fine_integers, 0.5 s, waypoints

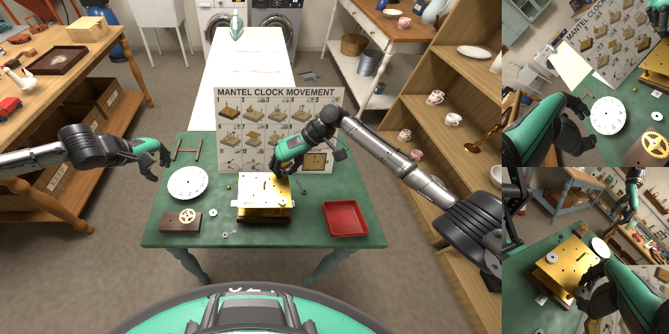R 466 -104 970, 1 0 -100, -13 99 0, 17, tips 15 30 124, 24 63 126, 6 61 125, -10 43 56, -22 42 51. L 426 252 1032, 1 1 -100, -97 25 0, 36, tips 15 -21 124, 23 -72 125, 6 -72 125, -10 -40 66, -22 -40 60. Base. Head 0 52. Camera 76 0 1489, 62 0 -78, 0 -100 0
46565,-10403,96982,-2002,31224,23,1719,1503,2976,12384,2429,6257,12567,598,6134,12511,-969,4287,5574,-2191,4155,5096,42617,25242,103157,-19184,24754,52,3576,1510,-2128,12396,2350,-7198,12544,628,-7211,12527,-974,-4045,6592,-2170,-3950,5955,0,0,0,15,8993

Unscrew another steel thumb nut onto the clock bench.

46507,-10324,97089,-6730,30562,52,253,1623,4281,11987,2249,5365,12276,590,5590,12293,-979,4309,5568,-2156,4157,5086,42638,25257,103174,-19185,24762,47,3559,1522,-2127,12398,2344,-7227,12489,624,-7188,12518,-975,-4047,6605,-2156,-3950,5959,0,-13,-5,4,8982
